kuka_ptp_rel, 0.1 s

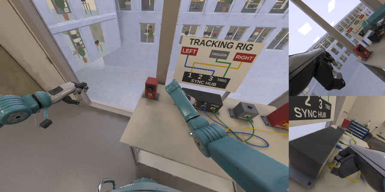R joints 45 1 -21 58 -27 -106 123, 559 -280 63, 26 -12 -96, -32 -95 3, 11, tips 15 34 124, 24 60 125, 6 60 125. L joints -6 81 -4 125 56 -13 13, 467 291 253, 52 -24 -82, -66 50 -56, 16, tips 17 -25 107, 17 -68 108, 6 -43 74. Torso joints 398. Base. Head 0 46. Camera 121 0 606, 69 0 -72, 0 -100 0

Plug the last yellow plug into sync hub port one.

R: PTP_REL {A1 0.35, A2 -0.08, A3 0.05, A4 -0.65, A5 0.02, A6 0.30, A7 0.07}
R: GRIP(0.0)
L: PTP_REL {A1 -0.16, A2 0.04, A3 0.13, A4 0.01, A5 -0.02, A6 0.05, A7 0.03}
L: GRIP(16.2)
